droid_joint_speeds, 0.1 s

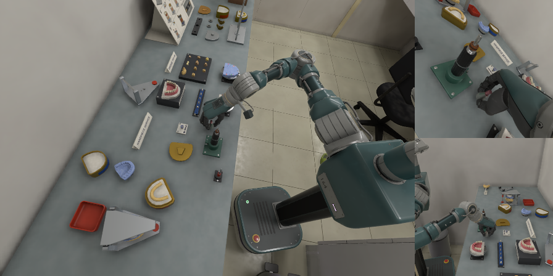R joints 129 100 -124 129 71 -63 28, 420 -334 25, 0 0 -100, 99 10 0, 13, tips 15 30 124, 25 58 126, 6 58 125, -10 43 56, -22 42 51. Torso joints 578. Base. Camera 566 92 693, -16 -47 -87, -98 14 10

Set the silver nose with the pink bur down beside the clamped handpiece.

[-0.05, 0.00, -0.04, 0.00, -0.07, 0.08, 0.02, 1.00, 0.000, 0.000, 0.000, 0.000, 0.000, 0.000, 0.000, 0.000, 0.000, 0.000, 0.000, 0.000, 0.000, 0.000, 0.000, 0.000, 0.000, 0.000, 0.00]
